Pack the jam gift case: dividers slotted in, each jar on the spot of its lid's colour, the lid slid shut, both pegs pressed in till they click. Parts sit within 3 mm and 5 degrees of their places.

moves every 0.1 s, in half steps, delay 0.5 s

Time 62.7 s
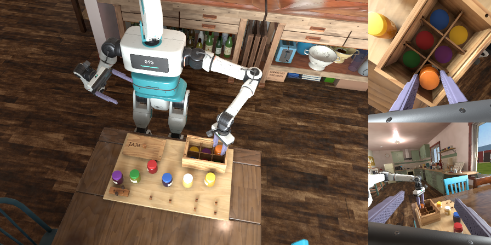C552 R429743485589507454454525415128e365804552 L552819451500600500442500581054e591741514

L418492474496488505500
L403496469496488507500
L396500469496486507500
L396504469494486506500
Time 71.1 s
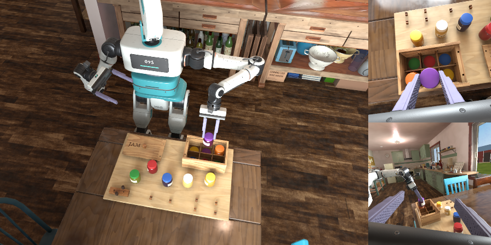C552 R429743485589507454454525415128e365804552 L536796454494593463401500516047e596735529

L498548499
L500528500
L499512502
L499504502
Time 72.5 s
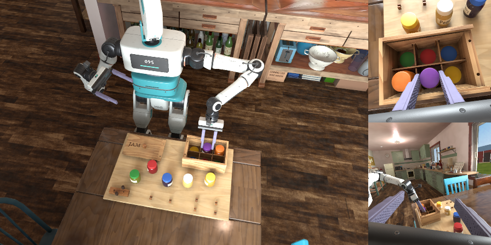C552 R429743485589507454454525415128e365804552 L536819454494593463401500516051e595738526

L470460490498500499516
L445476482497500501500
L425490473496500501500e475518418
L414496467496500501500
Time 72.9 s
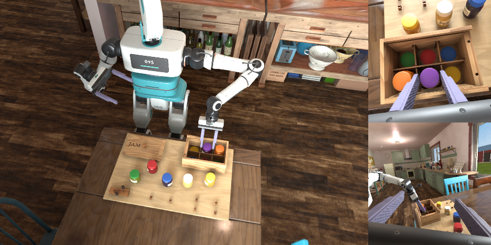C552 R429743485589507454454525415128e365804552 L536817454494593463401500516054e595737527

L408494465496500501500
L403496468496500501500
L403496468493500502500
L405496468493500502500
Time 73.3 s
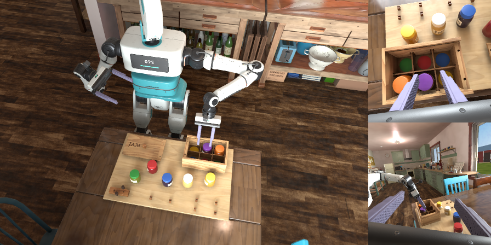C552 R429743485589507454454525415128e365804552 L529809452494592462401500516054e594739521

L406496466495500503500
L404494466496500501500
L403494468494500500500e416506436
L405496468493500502500
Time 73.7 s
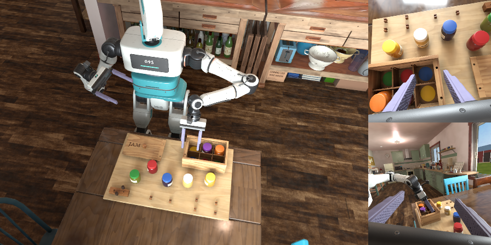C552 R429743485589507454454525415128e365804552 L509808444494591459401500516070e583743500

L412500468493502502500
L419504471
L436510478496500501500
L458514486
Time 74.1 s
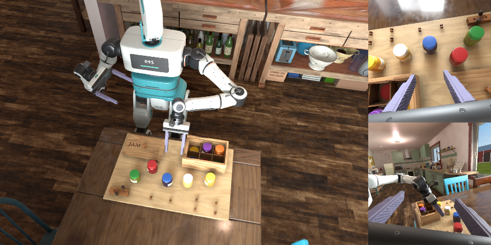C552 R429743485589507454454525415128e365804552 L488807437493589456401500516070e566748482

L479514493
hold
L500502500
hold
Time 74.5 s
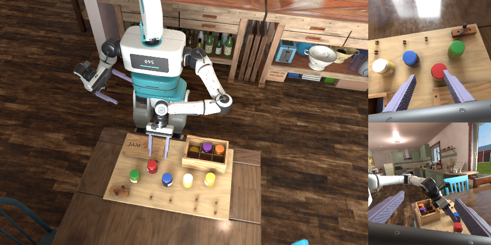C552 R429743485589507454454525415128e365804552 L468807430493588452401500516070e548749472

hold
L499512496
L499526491
L499536489499502502500
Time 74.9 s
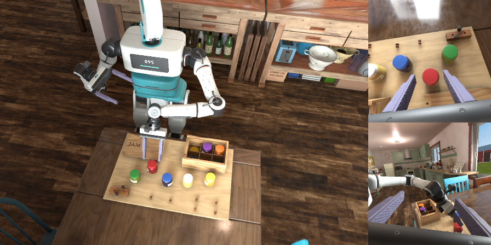C552 R429743485589507454454525415128e365804552 L462809428493587451401501516070e542751470

L499540489
L500538494
L499528497
L500514500
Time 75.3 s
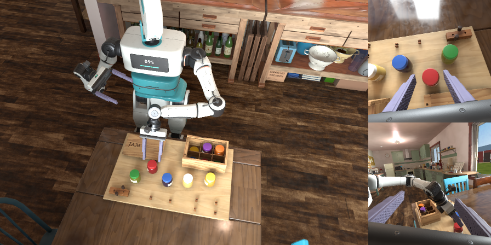C552 R429743485589507454454525415128e365804552 L462811427493587451401500516070e542751470

L500504500
hold
L500500500500500500460
L500500500500500500460
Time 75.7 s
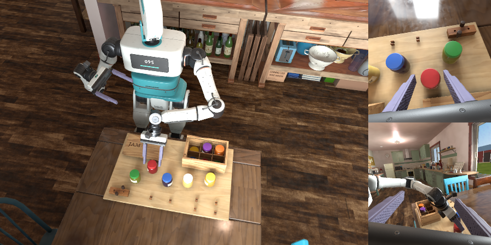C552 R429743485589507454454525415128e365804552 L462819426491587451401500517070e542755471

L500500500500500500460
hold
L500500500500500500460
L500500500500500500490
L500496500500500500490
L500480500500500500490
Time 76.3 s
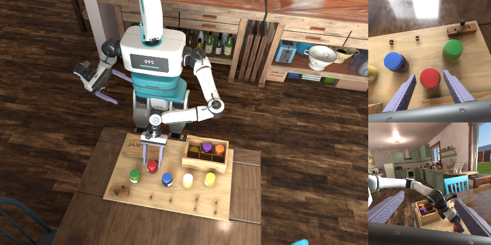C552 R429743485589507454454525415128e365804552 L462821426491587451401500517070e542756472

L500460500e500474494
L506434500
L518414504
L542410508
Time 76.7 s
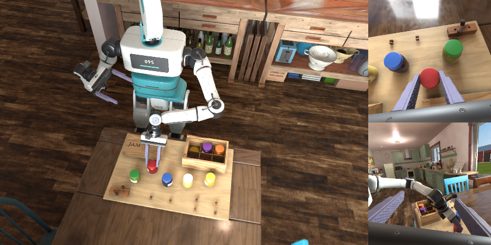C552 R429743485589507454454525415128e365804552 L462821426491587451401500517047e542756472

L564422511
L587446512
L601468515
L606482517
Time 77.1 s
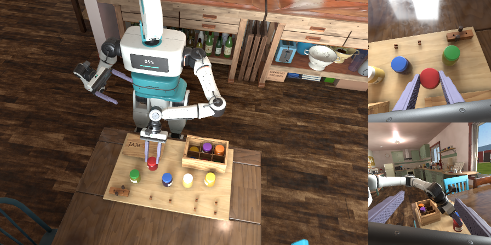C552 R429743485589507454454525415128e365804552 L463810426491587451401500517047e543752471

L608490517
L609494515
L608494517
L608492517
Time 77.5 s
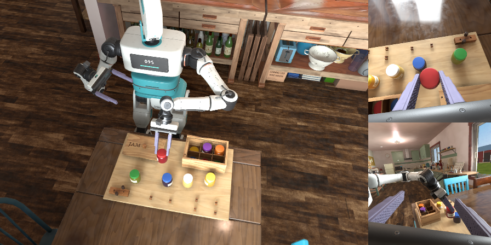C552 R429743485589507454454525415128e365804552 L479795428491586451401499517047e556744475

L608494517
L602498515
L590504514501498498500
L564510511
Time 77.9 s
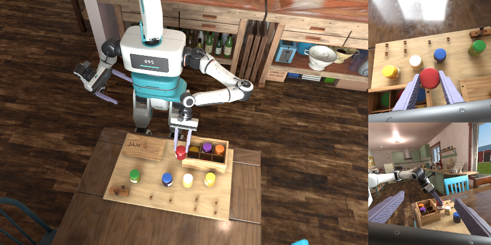C552 R429743485589507454454525415128e365804552 L500793432491586451401499517047e576742491

L538514506
L518510502
L506504500
hold
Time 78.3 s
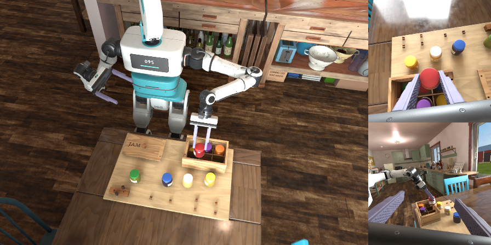C552 R429743485589507454454525415128e365804552 L526792436491586451401499517047e590739512

hold
hold
L499518502
L498540499
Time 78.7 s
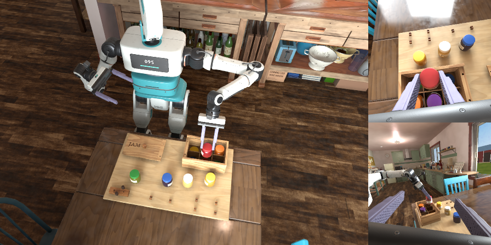C552 R429743485589507454454525415128e365804552 L533794437492587451401500516047e594737521

L500560500
L500572500
L500574500
L500566500
L499548502
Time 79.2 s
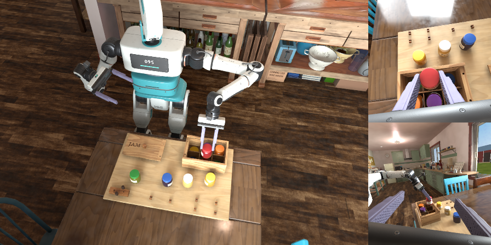C552 R429743485589507454454525415128e365804552 L533797437492587451401500516047e594737521

L499530502
L502514501
hold
hold
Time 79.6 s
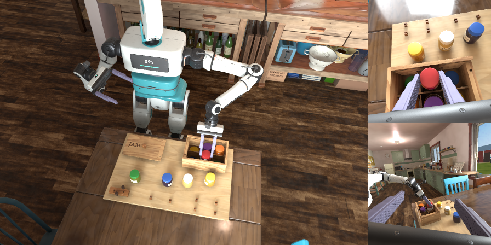C552 R429743485589507454454525415128e365804552 L533813437492587451401500516047e593740520

L501502503500500500510
L499502502500500500507
hold
hold
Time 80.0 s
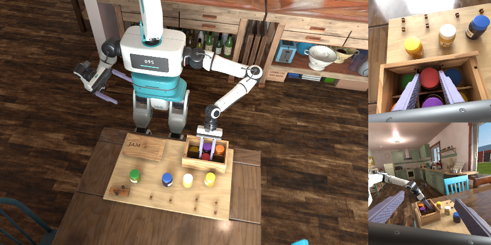C552 R429743485589507454454525415128e365804552 L533819437492587451401500516047e593741518

L500500500
hold
L501490498
L501474498
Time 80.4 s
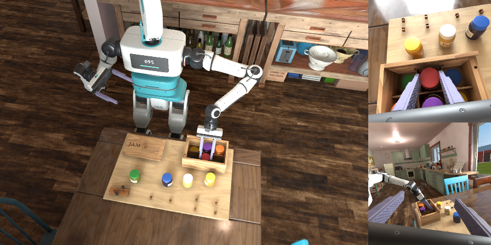C552 R429743485589507454454525415128e365804552 L533819437492586450401500516049e593741519

L500458500
L500448500
L487454494500504500500
L468468483500508500500
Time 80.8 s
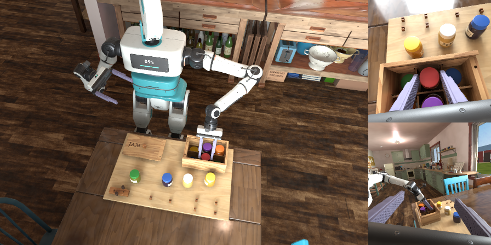C552 R429743485589507454454525415128e365804552 L533819437492587451401500516054e593741519

L445482469500514500516e481504445
L424490457500520500500e466510425
L412494449500524500500e458518418
L405502449500524500500e452518418
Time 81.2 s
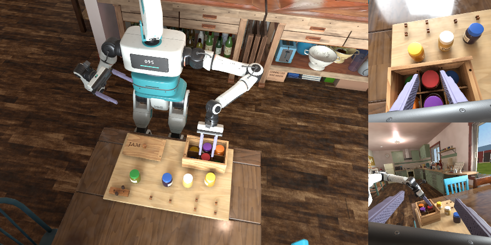C552 R429743485589507454454525415128e365804552 L533809437492586450401500516054e593740520

L403502449500524500500
L403502449500526500500
L409504450497524501500
L416508455497522501500
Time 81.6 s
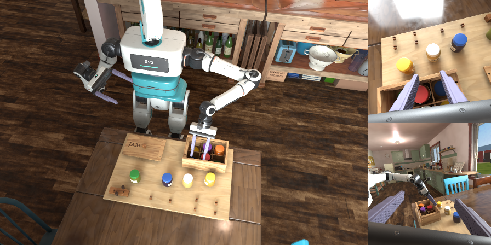C552 R429743485589507454454525415128e365804552 L519806429486587452404500529058e589741510

L434514465500518500500
L457518477500510500500
L479516489497506501500
hold
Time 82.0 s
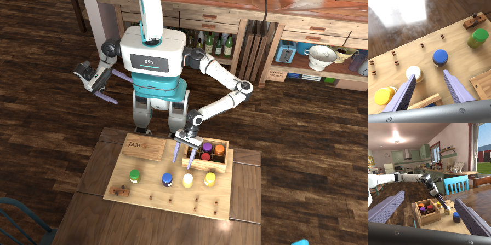C552 R429743485589507454454525415128e365804552 L498806418477587456411500546070e577745492

hold
hold
hold
L497514495
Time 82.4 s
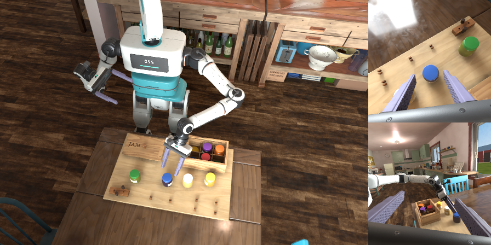C552 R429743485589507454454525415128e365804552 L485809411472587459417500556070e566748482

L496526492
L494538492
L494540492e489510494
L496536494
L499526497
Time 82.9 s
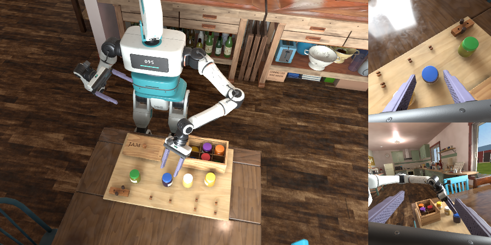C552 R429743485589507454454525415128e365804552 L485810411471586459418500557070e565748482

L500516500
hold
hold
L500498500500500500460
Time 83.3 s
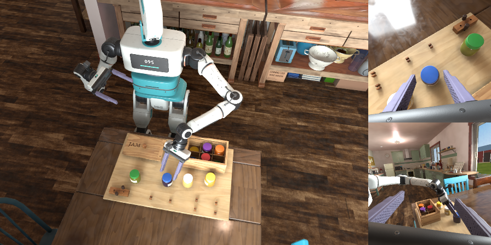C552 R429743485589507454454525415128e365804552 L484817409471587459418500557070e563751481

L500498500500500500460
L500500500500500500460
hold
hold
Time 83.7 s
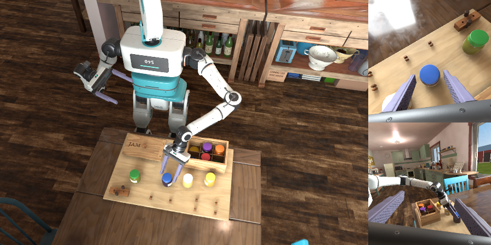C552 R429743485589507454454525415128e365804552 L483821409471586459418500557070e563752481

L500500500500500500460
L500496500500500500490
L502482501500500500490
L503460503500500500490
L509436510500502500500
L521420520500506500500
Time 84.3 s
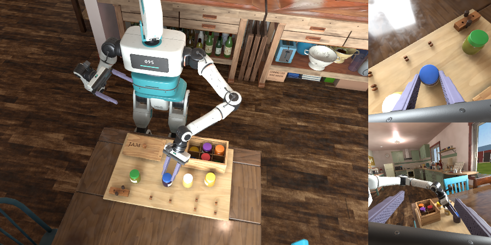C552 R429743485589507454454525415128e365804552 L483821409471586459418500557047e563752481

L538418536500512500500
L552426551500516500500
L564442562500520500500
L570456568502522501500
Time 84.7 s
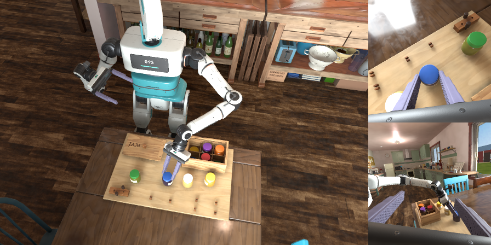C552 R429743485589507454454525415128e365804552 L484817409472587459418500557047e564751481

L573466571502522501500
L573472571500522500500
L568484567500522500500
L561498558502518501500
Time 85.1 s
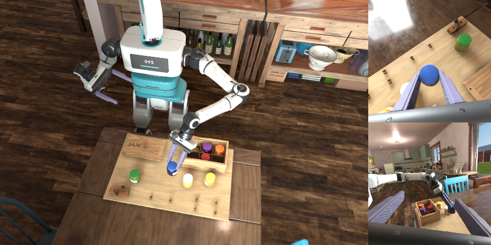C552 R429743485589507454454525415128e365804552 L492800417469586461422500563047e573744488

L540516539502512501500
L521524520500506500500
L508518507
hold
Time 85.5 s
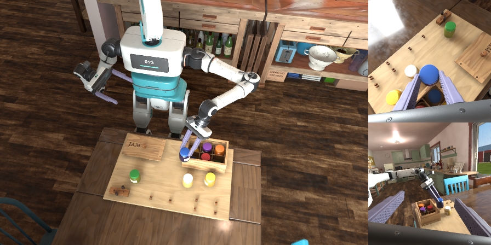C552 R429743485589507454454525415128e365804552 L508792432462586467434500575047e587739506

hold
hold
L500518500
L500540500
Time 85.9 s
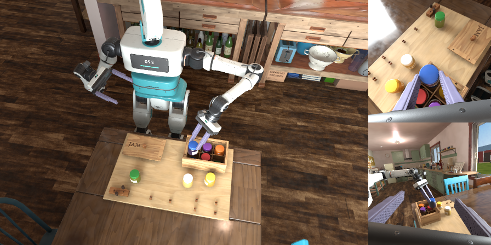C552 R429743485589507454454525415128e365804552 L517794441459586471442500581047e593738518

L502560501
L502574501
L500574500
L500566500
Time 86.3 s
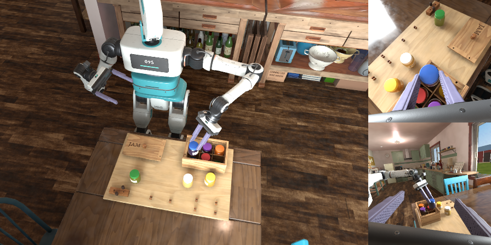C552 R429743485589507454454525415128e365804552 L517795441459587471441500581047e593738518

L499548502
L499530502
L502514501
hold
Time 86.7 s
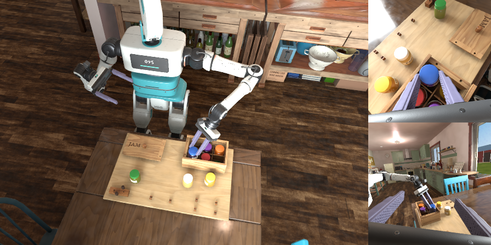C552 R429743485589507454454525415128e365804552 L517810441459586471442500581047e593740518

hold
L502502501501500498510
L502502501501500498507
hold
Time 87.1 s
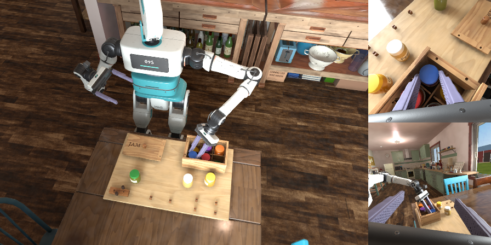C552 R429743485589507454454525415128e365804552 L517819441459586470441500581047e592742516

hold
L498490499
L498472499
L500458500
L500450500
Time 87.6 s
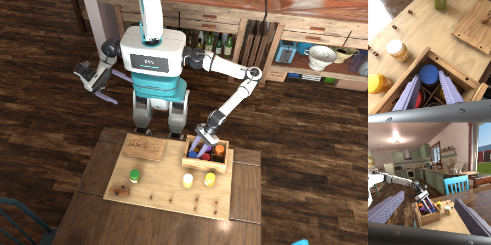C552 R429743485589507454454525415128e365804552 L517819441459586471442500581047e592742516

L487456496500498500500
L462468487500494500500e489498469
L437484479502488501516
L417492470500484500500
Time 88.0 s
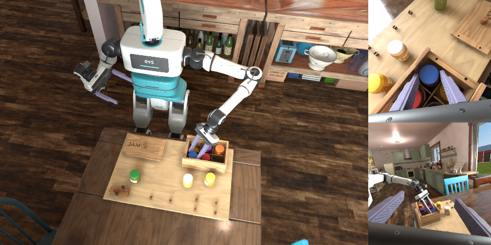C552 R429743485589507454454525415128e365804552 L517817441460587471442500581054e592742517

L404500466500482500500
L400504464500480500500
L400504464499478502500
L400504466499478502500e419514416
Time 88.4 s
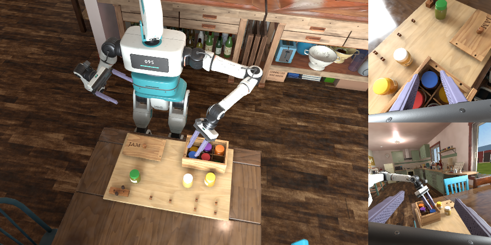C552 R429743485589507454454525415128e365804552 L513808440460587470440500580054e591740515

L400506466500480500500
L400506466498480499500
L400506466498480499500
L400506466499480502500
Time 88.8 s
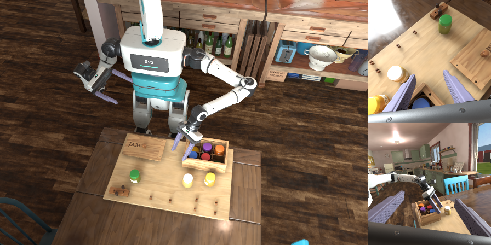C552 R429743485589507454454525415128e365804552 L493807433465587465430500571070e581745496

L403504468499480502500
L409504469498482499500
L426504475498486499500
L449504483499490502500
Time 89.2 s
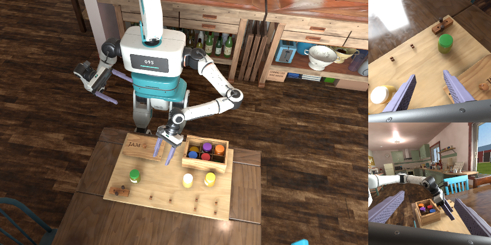C552 R429743485589507454454525415128e365804552 L471808425471587460419500559070e561748479

L472502489499494502500
L489500496
hold
hold
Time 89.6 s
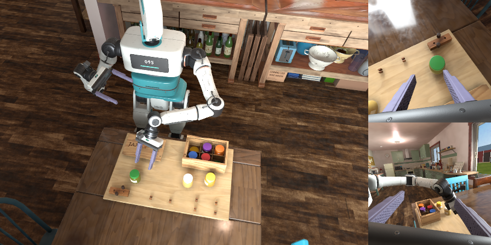C552 R429743485589507454454525415128e365804552 L450809418477587456411500546070e537751469

hold
L497512495
L497526491
L497538491
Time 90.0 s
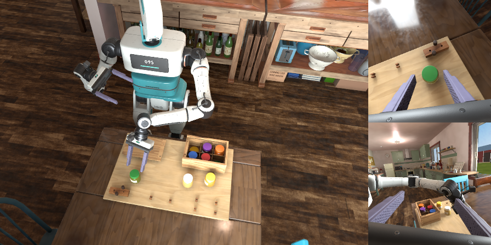C552 R429743485589507454454525415128e365804552 L442810415479587455409500541070e528751467

L497540491
L496536494
L498528499
L500514500
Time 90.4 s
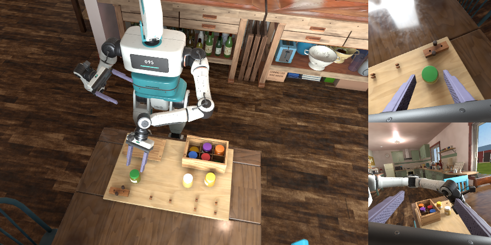C552 R429743485589507454454525415128e365804552 L442811415479587455409500541070e528752468

hold
hold
L500500500500500500460
L500500500500500500460
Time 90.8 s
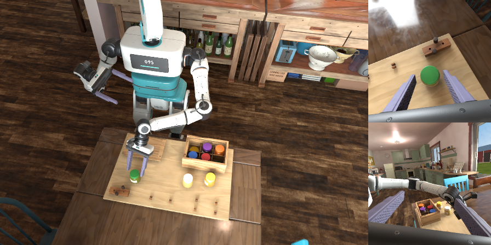C552 R429743485589507454454525415128e365804552 L441819413479587455409500541070e526756468

L500500500500500500460
L500500500500500500460
L500500500500500500460
L500500500500500500490
L500498500500500500490
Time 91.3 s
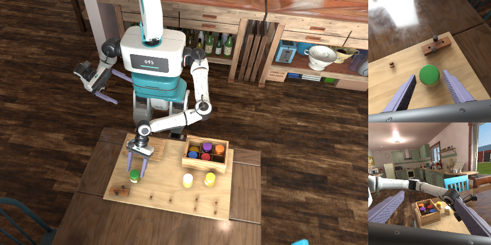C552 R429743485589507454454525415128e365804552 L441821413479587455409500542070e526757469

L502482501500500500490e501484496
L504462501500498500500
L516438503500494500500
L532422506500492500500
L558424511500484500500
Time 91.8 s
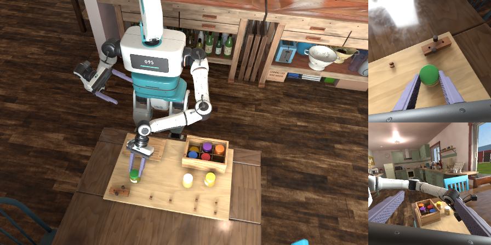C552 R429743485589507454454525415128e365804552 L441821413479587455409500542047e526757469

L580440519500478500500
L597460520500474500500
L605474521500472500500
L609482522500470500500
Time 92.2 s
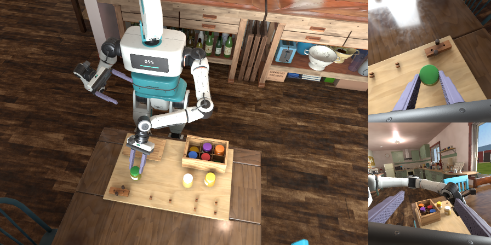C552 R429743485589507454454525415128e365804552 L444811414480587454408500539047e527752468

L609484522501468498500
L609486522501468498500e566488531
L609486522500470500500e566482535
L610486524500470500500
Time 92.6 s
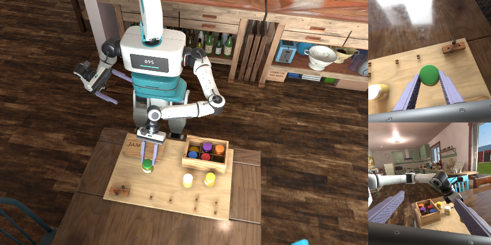C552 R429743485589507454454525415128e365804552 L462799417488587451403499523047e540746469

L608486524503470499500
L607484521501470498500
L609486522500470500500
L608486524500470500500
